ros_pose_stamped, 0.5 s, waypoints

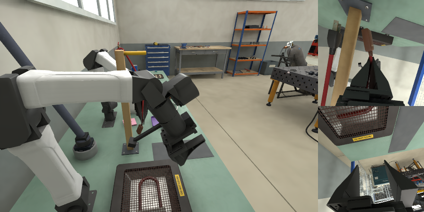R 372 -238 174, 51 8 -86, -6 100 5, 69. L 272 35 124, 1 -91 -41, 100 3 -5, 6. Camera 273 -578 513, 11 89 -44, 99 -13 -1
right_pose: {position: {x: 0.3716, y: -0.2377, z: 0.1736}, orientation: {x: -0.023, y: 0.963, z: 0.034, w: 0.266}}
right_gripper: {position: 0.0690}
left_pose: {position: {x: 0.2719, y: 0.0354, z: 0.1244}, orientation: {x: 0.577, y: 0.609, z: -0.393, w: 0.376}}
left_gripper: {position: 0.0057}

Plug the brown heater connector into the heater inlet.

right_pose: {position: {x: 0.3520, y: -0.1886, z: 0.2062}, orientation: {x: -0.044, y: 0.890, z: 0.068, w: 0.449}}
right_gripper: {position: 0.0620}
left_pose: {position: {x: 0.3516, y: -0.0211, z: 0.1764}, orientation: {x: 0.577, y: 0.609, z: -0.393, w: 0.378}}
left_gripper: {position: 0.0015}
